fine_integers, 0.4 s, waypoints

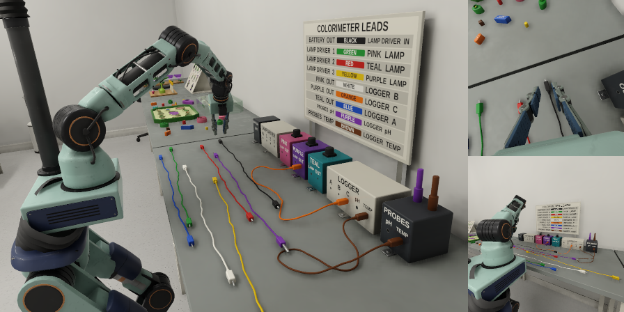R 523 532 850, 4 51 -86, 100 -8 0, 30. Base. Camera 160 -967 1266, 25 91 -33, 95 -29 -7
52328,53170,84988,-20002,-18529,-5480,2991,0,0,0

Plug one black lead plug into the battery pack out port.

52115,54257,83606,-19175,-19204,-5317,2991,20,0,-2
